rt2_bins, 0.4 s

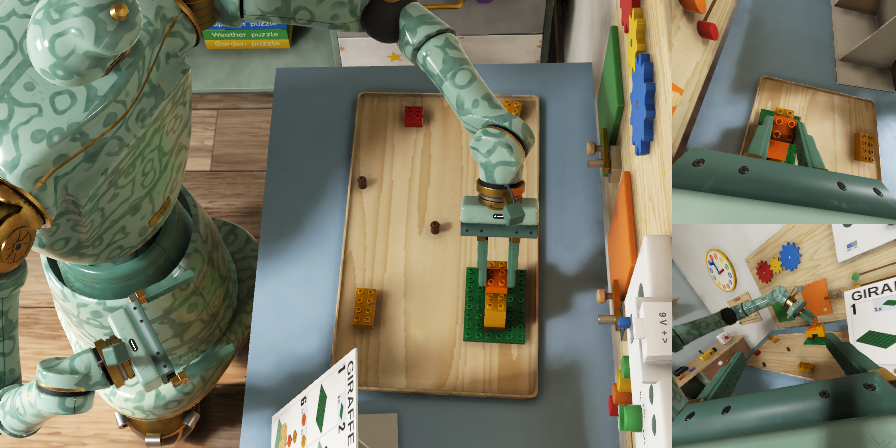R 443 -178 978, 48 88 -7, 86 -48 -17, 110. L 731 127 838, 29 -57 -77, -90 -44 -1, 30. Base. Camera 1046 -554 2356, -33 37 -87, 84 53 -10

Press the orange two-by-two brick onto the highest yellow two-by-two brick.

0 128 128 128 128 128 128 0 131 122 128 128 128 128 255 128 128 128
